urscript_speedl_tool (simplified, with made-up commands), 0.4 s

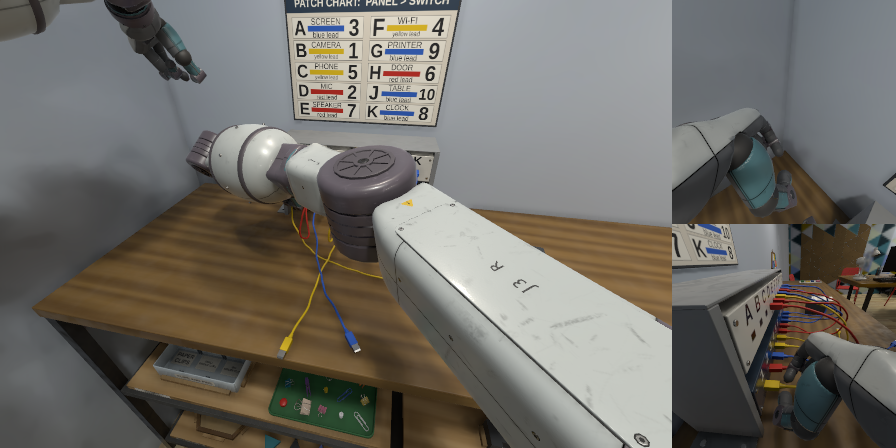R -122 389 683, 20 84 51, 93 0 -37, 7, tips 24 39 132, 26 77 134, 9 56 89. L -324 77 689, 33 83 46, 81 0 -58, 14, tips 24 -34 133, 26 -83 135, 8 -54 93. Base. Head -5 34. Camera 457, 0 56 83, 100 0 0

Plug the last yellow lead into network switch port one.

right: speedl(in_tool([-0.022, 0.015, -0.112, 0.00, 0.00, 0.00]), a=5)
right: rq_move(221)
right: set_thumb([-0.001, 0.002, 0.001])
right: set_index([0.000, 0.004, -0.001])
right: set_middle([0.000, 0.002, 0.004])
left: speedl(in_tool([0.000, 0.000, 0.000, 0.00, 0.00, 0.00]), a=5)
left: rq_move(224)
left: set_thumb([0.000, 0.000, 0.000])
left: set_index([0.000, 0.000, 0.000])
left: set_middle([0.000, 0.000, 0.000])
set_base([-0.001, 0.000, 0.002])
set_head([0.00, 0.00])
